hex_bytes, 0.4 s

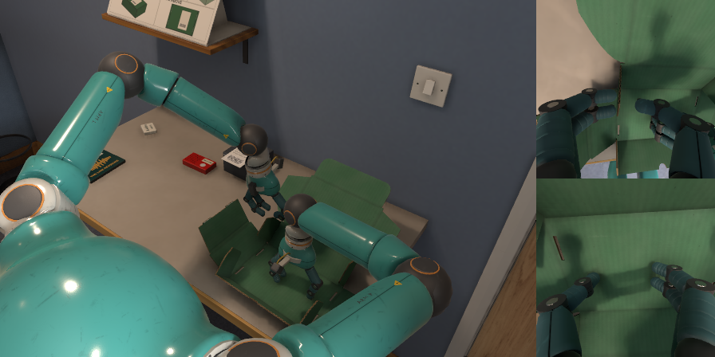R 81 853 705, 0 100 1, -78 -1 63, 72, tips 0 -45 145, 12 44 146, -12 43 146. L 24 770 857, 21 98 4, 77 -14 -62, 22, tips 0 20 129, 12 -19 131, -12 -19 131. Base. Camera 871, 1 61 79, 100 -2 0

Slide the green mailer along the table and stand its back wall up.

8008008008008008006DB8008008008008008008008067F47B87BD9C4800800800D19800800800800800800800800800800800800
